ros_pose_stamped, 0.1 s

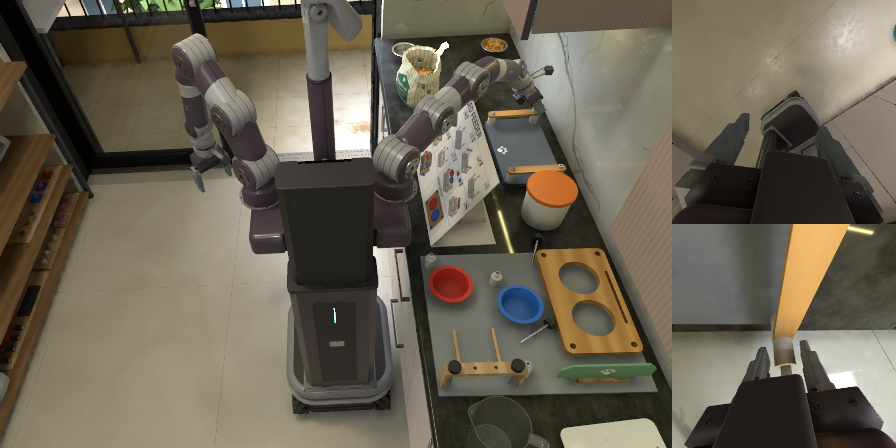R 487 -731 85, 19 -57 -80, 95 31 0, 44. L 239 368 53, 0 0 -100, 64 -77 0, 94. Base. Camera -983 -28 1260, 64 1 -77, -3 -100 -4
right_pose: {position: {x: 0.4871, y: -0.7311, z: 0.0846}, orientation: {x: 0.557, y: 0.767, z: -0.186, w: 0.257}}
right_gripper: {position: 0.0442}
left_pose: {position: {x: 0.2393, y: 0.3682, z: 0.0529}, orientation: {x: -0.941, y: -0.339, z: -0.001, w: 0.002}}
left_gripper: {position: 0.0940}
base: {forward: 0.0000, left: 0.0000, turn_left: 0.000}

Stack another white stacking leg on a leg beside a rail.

right_pose: {position: {x: 0.4863, y: -0.7254, z: 0.0929}, orientation: {x: 0.557, y: 0.767, z: -0.186, w: 0.257}}
right_gripper: {position: 0.0456}
left_pose: {position: {x: 0.2396, y: 0.3678, z: 0.0530}, orientation: {x: -0.941, y: -0.339, z: -0.002, w: 0.001}}
base: {forward: 0.0003, left: -0.0001, turn_left: 0.000}
